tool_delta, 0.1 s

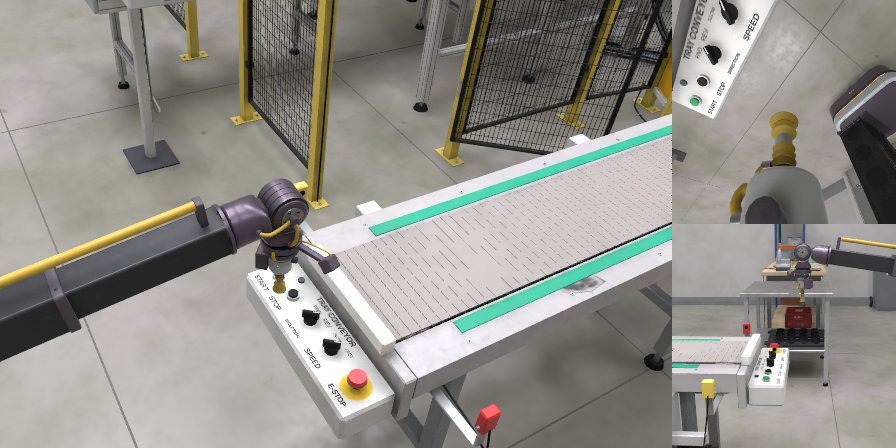R -30 894 844, 0 100 0, -20 0 -98, 40. Camera 1885, 5 66 75, 100 -8 0

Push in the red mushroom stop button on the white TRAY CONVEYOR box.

R547491527500500481500
